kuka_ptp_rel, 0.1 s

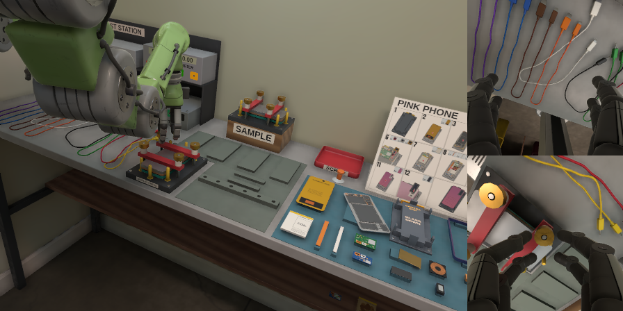R joints -28 32 15 64 123 144 102, 554 54 80, 0 0 -100, 66 75 0, 34, tips 18 -26 147, 18 25 146, -18 21 146, -18 -21 146. L joints 34 9 73 25 127 138 -147, 496 480 145, 0 0 -100, 50 -87 0, 126, tips 18 74 147, 18 -74 147, -18 -74 147, -18 74 147. Torso joints 747. Base. Camera -122 -545 498, 77 43 -46, 54 -84 11

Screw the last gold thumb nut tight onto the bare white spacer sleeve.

R: PTP_REL {A1 -0.35, A2 0.42, A3 0.75, A4 -2.04, A5 0.88, A6 -1.30, A7 -11.26}
R: GRIP(33.7)
R: SET_middle({middle_x 0.0, middle_y 1.5, middle_z 0.4})
R: SET_ring({ring_x 0.0, ring_y -1.5, ring_z 0.4})
